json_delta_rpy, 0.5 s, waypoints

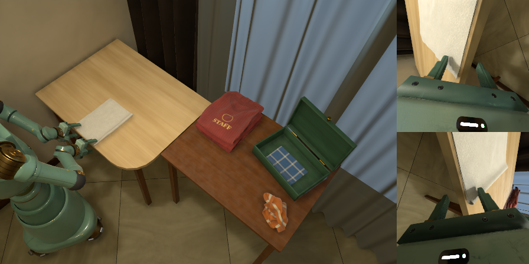R 407 -79 -7, 76 1 -65, 65 0 76, 67. L 413 80 -7, 76 0 -65, -65 0 -76, 67. Base. Camera 92 -1134 1615, 41 34 -84, 66 -75 2

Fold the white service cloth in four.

{"right": {"position": {"x": -0.5, "y": -0.2, "z": -3.9}, "rotation": {"roll": 0.0, "pitch": 0.1, "yaw": 0.0}}, "left": {"position": {"x": 0.6, "y": 0.1, "z": -3.5}}, "base": {"forward": -0.1, "left": 0.0, "turn_left": 0.0}}
